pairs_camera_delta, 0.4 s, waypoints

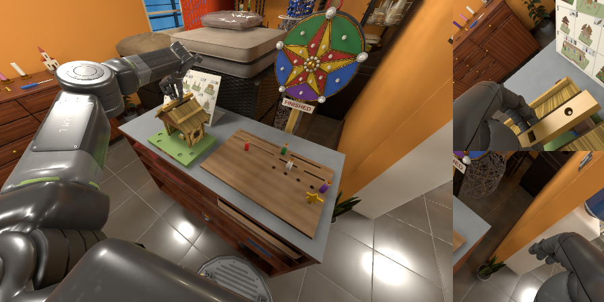R 505 -8 203, 1 68 73, 50 -64 59, 96, tips 15 -12 123, 21 106 124, 4 106 125, -13 107 122, -28 104 102. L -234 -245 716, -1 69 72, 80 44 -41, 17, tips 15 -28 124, 24 -60 126, 7 -60 125, -10 -43 56, -22 -42 51. Base. Head 20 46. Camera 606, -1 -68 -73

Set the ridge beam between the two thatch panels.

R: position x=+1 y=+1 z=+0 rotation rx=+0.1 ry=+0.0 rz=+0.0 | L: position x=+0 y=+0 z=+0 grip=+4 thumb thumb_x=+0 thumb_y=+2 thumb_z=+0 index index_x=+0 index_y=-2 index_z=+0 middle middle_x=+0 middle_y=-2 middle_z=+0 ring ring_x=+0 ring_y=+0 ring_z=+0 little little_x=+1 little_y=+0 little_z=+0 | base forward=+0 left=+0 turn_left=+0.0 | head pan=-0.1 tilt=-0.1
